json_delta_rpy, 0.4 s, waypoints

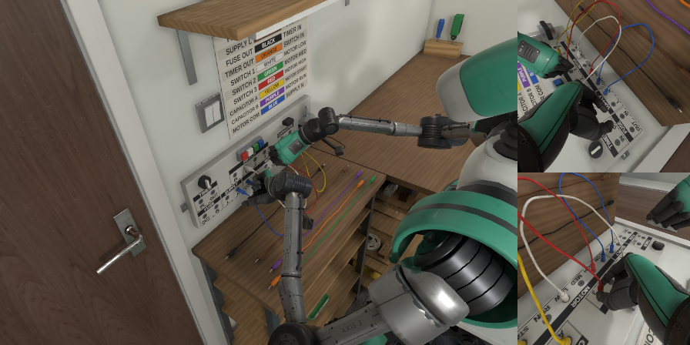R 625 -69 173, 83 -15 -53, -2 95 -31, 0, tips 13 36 124, 16 59 126, 7 44 66, -10 42 58, -22 41 53. L 545 143 184, 74 43 -52, -30 90 32, 8, tips 15 -31 124, 15 -63 125, 7 -44 74, -10 -40 66, -21 -39 60. Base. Camera 26 596 831, 56 -54 -63, -74 -66 -9

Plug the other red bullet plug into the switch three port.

{"right": {"position": {"x": 11.7, "y": -1.8, "z": -0.5}, "rotation": {"roll": 0.0, "pitch": -0.4, "yaw": -0.9}, "thumb": {"thumb_x": 1.2, "thumb_y": 6.9, "thumb_z": -2.0}, "index": {"index_x": 0.7, "index_y": -6.8, "index_z": -1.9}, "middle": {"middle_x": 0.0, "middle_y": 0.4, "middle_z": -0.2}, "ring": {"ring_x": -0.1, "ring_y": 0.0, "ring_z": 0.0}, "little": {"little_x": 0.3, "little_y": 0.4, "little_z": -0.7}}, "left": {"position": {"x": 0.1, "y": 0.0, "z": -0.1}, "thumb": {"thumb_x": 0.0, "thumb_y": -0.2, "thumb_z": 0.0}, "index": {"index_x": 0.0, "index_y": 0.1, "index_z": -0.3}, "middle": {"middle_x": 0.0, "middle_y": 0.0, "middle_z": 0.2}, "ring": {"ring_x": -0.1, "ring_y": 0.0, "ring_z": 0.0}, "little": {"little_x": 0.1, "little_y": -0.1, "little_z": -0.1}}, "base": {"forward": 0.1, "left": 0.0, "turn_left": 0.0}}
